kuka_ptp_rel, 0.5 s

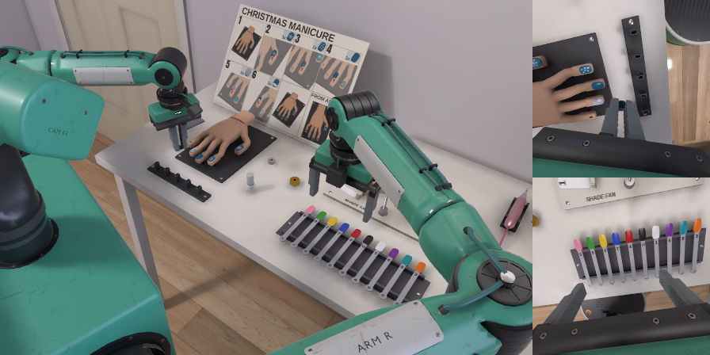R joints 97 20 -89 93 97 -93 57, 578 -16 142, 0 1 -100, 28 -96 -1, 110. L joints 83 80 -80 122 91 -93 -55, 449 407 87, -1 0 -100, -99 12 1, 9. Torso joints 473. Base. Camera 63 -448 793, 45 59 -67, 79 -61 0

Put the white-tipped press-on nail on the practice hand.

L: PTP_REL {A1 0.64, A2 -1.16, A3 -0.67, A4 -6.22, A5 -0.51, A6 -0.20, A7 49.90}
L: GRIP(7.4)
